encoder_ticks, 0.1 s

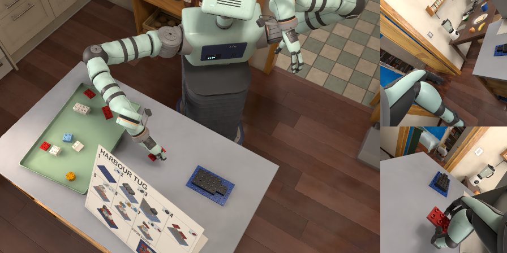R joints 97 94 -83 102 130 -57 3, 550 -314 59, -8 4 -100, 79 62 -4, 17, tips 14 19 91, 14 58 91, 5 38 53. L joints 157 74 -82 117 165 -141 151, 382 158 334, 0 0 -100, -91 -42 0, 81, tips 13 10 103, 18 -89 104, 3 -90 105. Torso joints 144. Base. Camera 1121 -257 1199, -51 6 -86, 11 99 0
3155,3115,1104,3212,3523,1398,2079,17,14,19,91,14,58,91,5,38,53,3839,2885,1115,3375,3920,448,3771,81,13,10,103,18,-89,104,3,-90,105,144,0,0,2048

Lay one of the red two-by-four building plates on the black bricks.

3164,3010,1121,3149,3527,1375,2083,1,15,29,87,16,47,87,5,38,53,3837,2886,1116,3376,3919,449,3771,81,13,10,103,18,-89,104,3,-90,105,144,0,0,2048
